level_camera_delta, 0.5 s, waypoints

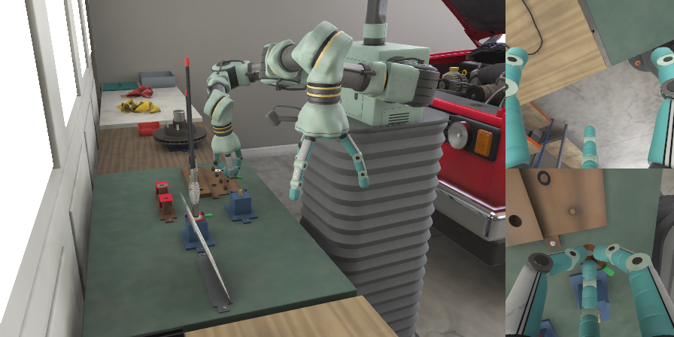R -75 533 1367, 13 98 15, 93 -6 -36, 9, tips 0 -12 147, 12 7 147, -11 6 147. L 124 314 774, 0 100 0, -36 0 93, 142, tips 0 82 147, 71 -41 147, -71 -41 147. Base. Camera 617, 0 35 94, 100 0 0

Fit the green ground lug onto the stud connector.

R533470388479404507491t500509496i490494494m511494493 L500500500 B500500500
